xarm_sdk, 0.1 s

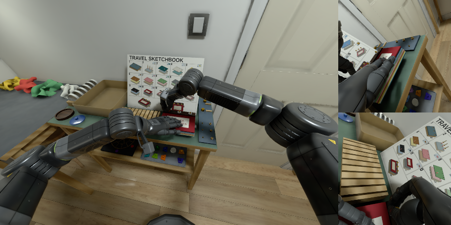R 596 52 877, -1 6 -100, 73 68 3, 0, tips 19 45 122, 24 52 125, 6 60 124, -10 42 56, -22 41 51. L 454 56 832, 9 -8 -99, -67 73 -12, 30, tips 56 -104 75, 27 -143 97, 5 -154 101, -18 -145 98, -40 -123 85. Base. Head 4 33. Camera 172 8 1256, 73 6 -68, 7 -100 -1
right.set_servo_cartesian([596.4, 51.7, 876.5, 178.0, -2.6, 132.8])
right.set_gripper_position(0)
right.move_thumb(18.6, 44.7, 121.8)
right.move_index(23.9, 52.5, 124.6)
right.move_middle(5.5, 59.7, 124.5)
right.move_ring(-10.0, 42.1, 56.2)
right.move_little(-21.8, 41.4, 51.0)
left.set_servo_cartesian([453.6, 55.9, 831.6, -173.2, 0.5, -137.4])
left.set_gripper_position(266)
left.move_thumb(55.9, -103.5, 74.9)
left.move_index(27.1, -143.2, 96.5)
left.move_middle(5.3, -153.9, 101.4)
left.move_ring(-18.0, -145.0, 97.6)
left.move_little(-39.7, -122.7, 85.0)
base.move(0.0, 0.0, 0.0)
head.move(3.9, 32.7)

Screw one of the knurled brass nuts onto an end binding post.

right.set_servo_cartesian([598.3, 48.2, 875.5, 178.2, -2.4, 132.5])
right.move_thumb(17.4, 55.1, 116.8)
right.move_index(21.8, 47.6, 122.1)
right.move_middle(5.6, 52.2, 121.0)
right.move_ring(-10.0, 42.9, 57.4)
right.move_little(-21.3, 41.0, 52.8)
left.set_servo_cartesian([451.7, 58.7, 821.0, -177.0, 0.1, -137.3])
left.set_gripper_position(130)
left.move_thumb(56.0, -103.9, 75.2)
left.move_index(27.2, -143.2, 96.5)
left.move_middle(4.8, -131.3, 120.6)
left.move_ring(-17.9, -144.4, 98.2)
left.move_little(-40.0, -122.0, 85.6)
base.move(0.0, -0.1, 0.0)
